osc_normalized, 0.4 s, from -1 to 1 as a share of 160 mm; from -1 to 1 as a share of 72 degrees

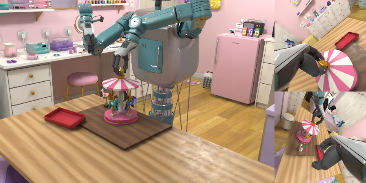R 503 -79 297, 0 0 -100, 55 84 0, 46, tips 15 16 125, 24 77 125, 6 77 125. L 537 203 245, -1 0 -100, -98 -20 1, 25, tips 14 -27 124, 24 -66 124, 6 -68 125. Base. Camera 1366 1157 587, -66 -68 -33, -72 69 2

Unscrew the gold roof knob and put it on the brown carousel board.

[0.000, 0.000, 0.000, 0.000, 0.000, 0.000, 0.03, 0.000, 0.000, 0.000, 0.000, 0.000, 0.000, 0.000, 0.000, 0.000, -0.004, -0.002, -0.002, -0.005, 0.004, -0.533, 0.54, 0.000, 0.000, 0.000, 0.000, 0.000, 0.000, 0.000, 0.000, 0.000, 0.000, 0.000, 0.000]
